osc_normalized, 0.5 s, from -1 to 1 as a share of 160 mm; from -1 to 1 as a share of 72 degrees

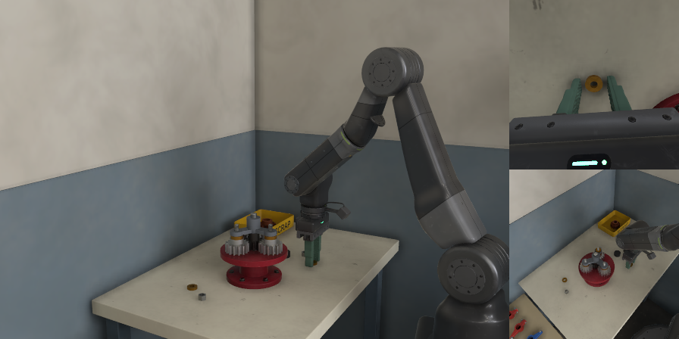R 454 -205 813, 0 0 -100, 12 99 0, 36. Base. Camera 103 1085 1347, 36 -91 -21, -93 -37 -1

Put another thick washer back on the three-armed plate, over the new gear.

[-0.002, -0.003, 0.000, -0.006, 0.000, 0.000, 1.00, 0.000, 0.000, 0.000]
